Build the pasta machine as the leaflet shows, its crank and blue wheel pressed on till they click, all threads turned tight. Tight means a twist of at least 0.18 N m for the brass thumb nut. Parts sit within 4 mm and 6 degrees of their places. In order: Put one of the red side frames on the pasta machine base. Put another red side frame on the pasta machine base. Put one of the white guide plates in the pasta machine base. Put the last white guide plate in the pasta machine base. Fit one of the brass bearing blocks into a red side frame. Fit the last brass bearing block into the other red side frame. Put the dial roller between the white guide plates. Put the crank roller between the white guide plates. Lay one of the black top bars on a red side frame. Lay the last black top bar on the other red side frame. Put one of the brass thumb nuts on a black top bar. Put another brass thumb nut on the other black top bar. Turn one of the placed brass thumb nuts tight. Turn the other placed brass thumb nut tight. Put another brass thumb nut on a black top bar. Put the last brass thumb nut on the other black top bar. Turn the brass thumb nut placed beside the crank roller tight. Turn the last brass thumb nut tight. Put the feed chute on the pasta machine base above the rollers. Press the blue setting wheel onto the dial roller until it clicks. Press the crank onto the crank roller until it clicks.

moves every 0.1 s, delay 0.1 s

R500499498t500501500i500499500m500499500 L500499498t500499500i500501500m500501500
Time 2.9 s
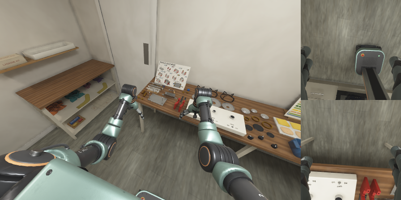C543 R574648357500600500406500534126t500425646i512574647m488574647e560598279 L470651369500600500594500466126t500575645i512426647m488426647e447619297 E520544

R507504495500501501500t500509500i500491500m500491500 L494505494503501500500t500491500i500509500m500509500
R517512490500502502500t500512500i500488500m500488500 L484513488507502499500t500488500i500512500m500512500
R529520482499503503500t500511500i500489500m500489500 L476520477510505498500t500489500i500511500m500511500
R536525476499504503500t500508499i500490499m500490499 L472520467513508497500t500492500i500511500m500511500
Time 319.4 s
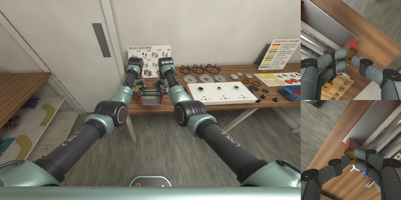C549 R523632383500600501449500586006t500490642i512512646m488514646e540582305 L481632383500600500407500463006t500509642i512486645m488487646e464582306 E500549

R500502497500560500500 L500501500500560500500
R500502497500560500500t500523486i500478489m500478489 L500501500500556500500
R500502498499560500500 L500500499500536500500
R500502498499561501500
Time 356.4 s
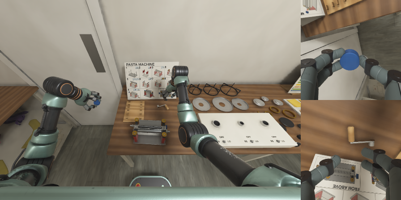C549 R535640376494599508406497466034t500474645i512525646m488525646e546602294 L420618349511591541472542414021t500520644i512483646m488481646e397610262 E500549

R499530494493499494500
R499521495496499497500
R501510497498499499500
R501503498
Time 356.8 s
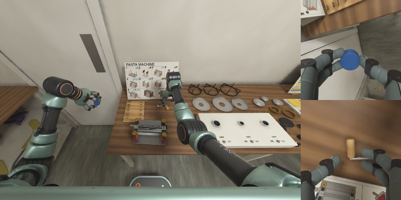C549 R535650374500600500407500464034t500474645i512525646m488525646e545601295 L420618349511591541472542414021t500520644i512483646m488481646e396610262 E500549

hold
hold
R501506499500501500500
R501514498
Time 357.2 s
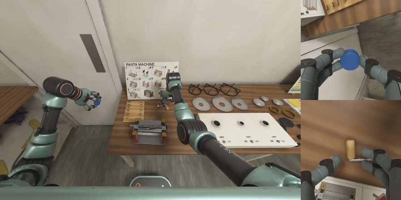C549 R535651374500600500407500464034t500474645i512525646m488525646e545601295 L420618349510591541472542414021t500520644i512483646m488481646e396610262 E500549

R501519498
R501520498
R501517498
R501511498
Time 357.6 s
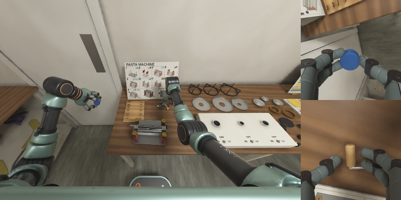C549 R535659374500600500406500465034t500474645i512525646m488525646e546602294 L420618349511591541472542414021t500520644i512483646m488481646e396610262 E500549

R501505499
R501501499
hold
hold
Rt500504500i500496500m500495500
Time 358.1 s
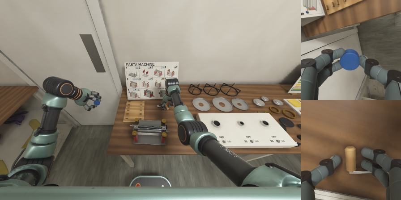C549 R535661374500600500406500465034t500474645i512525646m488525646e546602294 L420618349511591541472542414021t500520644i512483646m488481646e396610262 E500549

hold
Rt500504500i500496500
Rt500504500i500496500m500495500
Rt500504500i500496500m500496500
